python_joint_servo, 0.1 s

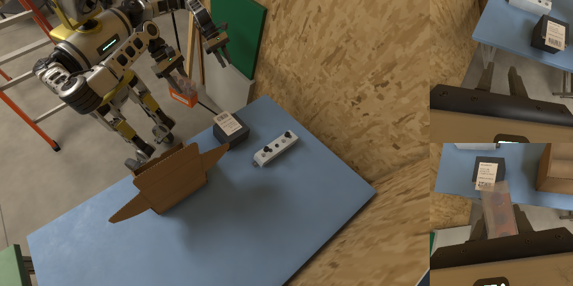R joints 107 16 -85 105 -107 97 92, 466 -13 1082, 57 -6 -82, -10 -100 0, 44. L joints 68 73 -62 119 -114 57 29, 512 266 1007, 69 -24 -68, -34 -94 0, 29. Torso joints 381. Base. Camera 850 -469 1656, -24 44 -86, 88 47 -1
right.servo_j([1.870, 0.286, -1.487, 1.833, -1.867, 1.701, 1.603])
right.gripper.move(0.044)
left.servo_j([1.190, 1.267, -1.083, 2.072, -1.988, 0.996, 0.515])
left.gripper.move(0.029)
torso.move(0.381)
base.move(0.000, 0.000, 0.000)

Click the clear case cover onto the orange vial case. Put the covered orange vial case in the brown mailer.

right.gripper.move(0.034)
base.move(-0.003, 0.000, -0.003)
